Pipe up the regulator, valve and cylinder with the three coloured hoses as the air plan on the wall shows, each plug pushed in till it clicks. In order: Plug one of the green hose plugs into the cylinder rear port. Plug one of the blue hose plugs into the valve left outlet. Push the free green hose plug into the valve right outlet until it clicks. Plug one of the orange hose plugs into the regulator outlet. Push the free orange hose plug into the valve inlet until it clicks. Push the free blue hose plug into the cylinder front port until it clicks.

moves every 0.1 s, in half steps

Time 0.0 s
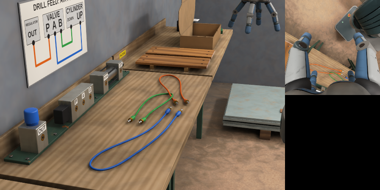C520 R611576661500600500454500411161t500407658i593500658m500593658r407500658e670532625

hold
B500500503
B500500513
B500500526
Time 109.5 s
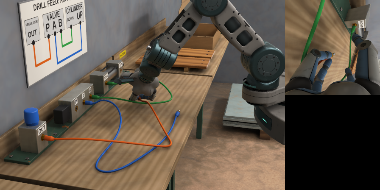C520 R494629615481566573556447563075t500485657i587500658m500579661r485500657e547536557

R475414458500470500500
R460416441500458500500
R449432424500452500500
R441452416500450500500
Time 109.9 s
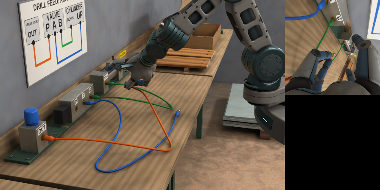C520 R485613601459566563533447578079t500485657i587500658m500583660r485500657e561526554

R432472411500450500500
R428488411500450500500
R425508415498450500500
R425524421498450500500
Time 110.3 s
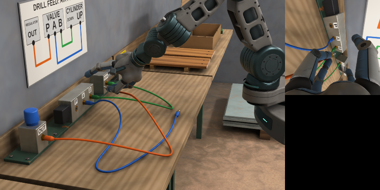C520 R471611584442567547507447584079t500485657i587500658m500583660r485500657e564524553

R428540435498450500500
R435550454498452500500
R450552475498464502500
R465548490498478502500
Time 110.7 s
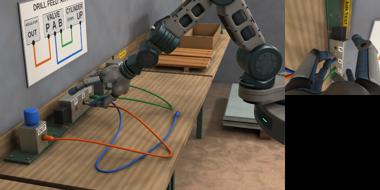C520 R457620573430567525479447582079t500485657i587500658m500583660r485500657e555528557

R478538497498488500500
R488524501
R496512504
hold
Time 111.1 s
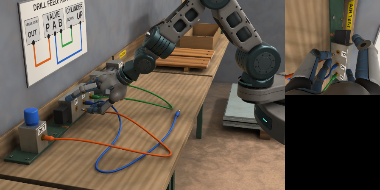C520 R454626572429567521475447581079t500485657i587500658m500583660r485500657e550531559

hold
hold
R500500500
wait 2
R496498502500498500500
R492496503500496498500
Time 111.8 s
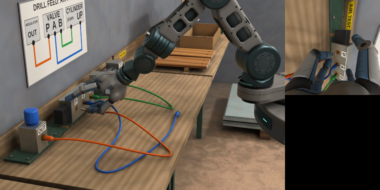C520 R453626572429567521475448581079t500485657i587500658m500583660r485500657e550531559

R490496503498494498500
R492496503498492498500
R492494503500492498500
R490492503500490498500
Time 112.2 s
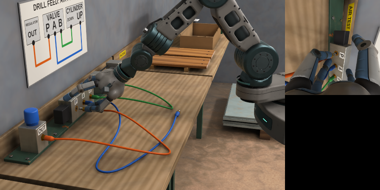C520 R452625573429568517470448580079t500485657i587500658m500583660r485500657e549531562

R490496503
R494500506
R496504504
R496504504
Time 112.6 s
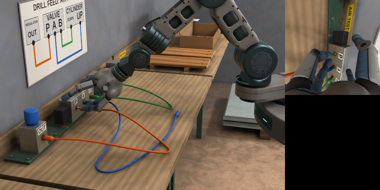C520 R450625573429569515467449579079t500485657i587500658m500583660r485500657e549531564

R494504506
R494502506
R494500504
R492498501
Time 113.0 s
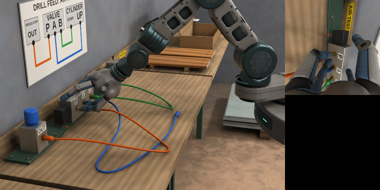C520 R449625574429569515467449579079t500485657i587500658m500583660r485500657e548532564

R492498499
hold
R496496500
hold
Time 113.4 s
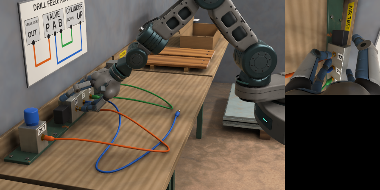C520 R448625574429569515467449579079t500485657i587500658m500583660r484500657e547532564

hold
R494498502
R490500503
R486498507
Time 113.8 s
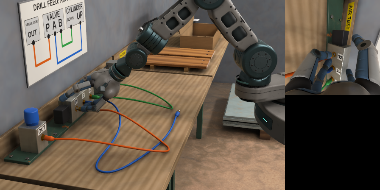C520 R448625575430569515467449579079t500485657i587500658m500583660r484500657e547532565

R483498509
R483498509
R483496509500500502500
R481498511
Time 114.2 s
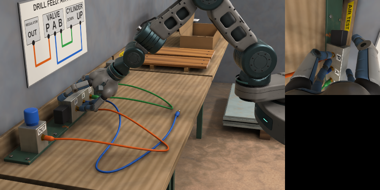C520 R446625575430570514466450579079t500485657i587500658m500583660r484500657e546533565

hold
R483498509
hold
R485498507
R492498503
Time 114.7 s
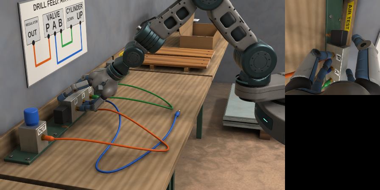C520 R446625575430570514466450580079t500485657i587500658m500583660r484500657e546533566

R494498504
hold
hold
Rt500501497i521500491m500521492r511500492
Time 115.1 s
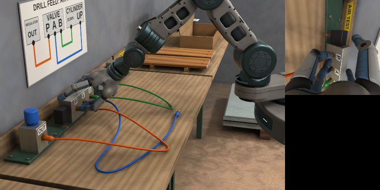C520 R446625575430570515466450580080t500485657i588500658m500584660r484500657e546533565

Rt500488496m500521491r491500499
R494500506i520500489m500521490
Rt500488495i519500487m500520488r491500499
Rt500483498i516500488m500518488r489500500
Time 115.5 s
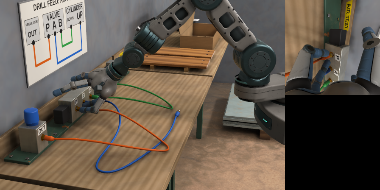C520 R445625576429569515467449579121t500471651i615500644m500612647r477500655e546533566

Rt500485503i511500492m500514490r487500502
R502500498t500495505i507500495m500510492
Rt500503505i506500496m500507495r493500502
R502500500i504500497m500505496
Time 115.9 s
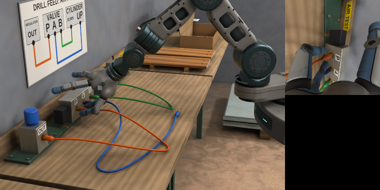C520 R445625575429569515467449579142t500463657i625500637m500625637r468500657e546533565

hold
hold
Ri500500499
R502498500t500505500i471500519m500470519r504500501
R510498499i455500522m500456522
